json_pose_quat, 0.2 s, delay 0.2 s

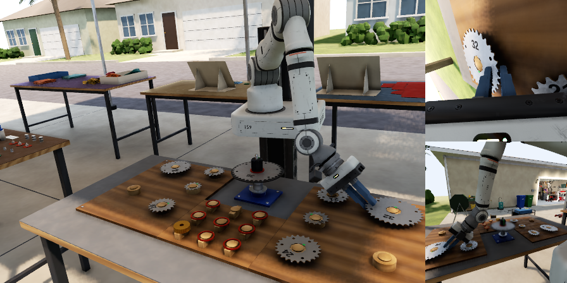R 530 401 26, 18 72 -67, -17 -65 -74, 12. Base. Camera 1446 383 514, -86 -40 -32, -39 92 -9
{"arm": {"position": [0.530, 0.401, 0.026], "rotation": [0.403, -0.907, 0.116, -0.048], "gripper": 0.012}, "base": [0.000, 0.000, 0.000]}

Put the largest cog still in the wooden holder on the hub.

{"arm": {"position": [0.530, 0.402, 0.025], "rotation": [0.402, -0.907, 0.116, -0.048], "gripper": 0.000}}
